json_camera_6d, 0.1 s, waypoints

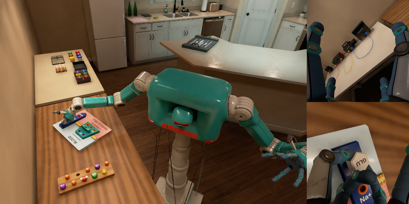R -651 139 1497, -64 59 49, 17 -51 84, 27, tips 0 -21 124, 94 0 110, 0 20 125, 17 0 79. L 484 260 791, -92 31 -25, -38 -51 77, 126, tips 0 73 123, 73 0 123, 0 -73 123, -73 0 123. Base. Camera 1904, 3 -82 -57
{"right": {"position": [-0.651, 0.139, 1.497], "rotation": [-0.748, -0.623, -0.229, 0.168, -0.512, 0.843], "gripper": 0.027, "thumb": [0.000, -0.021, 0.124], "index": [0.094, 0.000, 0.110], "middle": [0.000, 0.020, 0.125], "ring": [0.017, 0.000, 0.079]}, "left": {"position": [0.484, 0.260, 0.791], "rotation": [-0.114, -0.801, -0.587, -0.381, -0.511, 0.771], "gripper": 0.126, "thumb": [0.000, 0.073, 0.123], "index": [0.073, 0.000, 0.123], "middle": [0.000, -0.073, 0.123], "ring": [-0.073, 0.000, 0.123]}, "base": [0.000, 0.000, 0.000]}

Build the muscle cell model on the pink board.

{"right": {"position": [-0.652, 0.144, 1.500], "rotation": [-0.747, -0.623, -0.231, 0.170, -0.516, 0.840], "gripper": 0.013, "thumb": [0.000, -0.018, 0.123], "index": [0.094, 0.000, 0.110], "middle": [0.000, 0.012, 0.122], "ring": [0.017, 0.000, 0.080]}, "left": {"position": [0.484, 0.260, 0.791], "rotation": [-0.115, -0.801, -0.588, -0.381, -0.511, 0.770], "gripper": 0.126, "thumb": [0.000, 0.073, 0.123], "index": [0.073, 0.000, 0.123], "middle": [0.000, -0.073, 0.123], "ring": [-0.073, 0.000, 0.123]}, "base": [0.000, 0.000, 0.000]}
